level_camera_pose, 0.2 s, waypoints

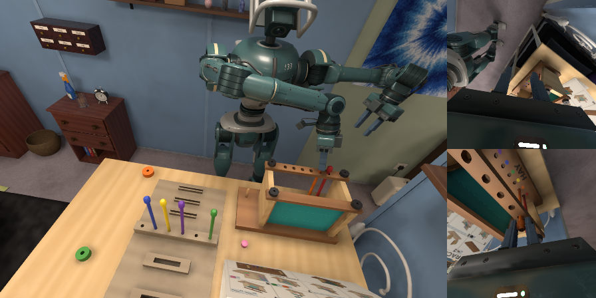R 383 490 465, 16 93 -33, 48 22 85, 17. L 561 425 605, -20 98 -4, 22 1 -97, 39. Base. Camera 719, 6 69 72, 100 -9 0
R596622366516593467548522585017 L640606401480598496522501403039 B500500500

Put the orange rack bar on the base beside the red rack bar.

R596624366516593467548522585000
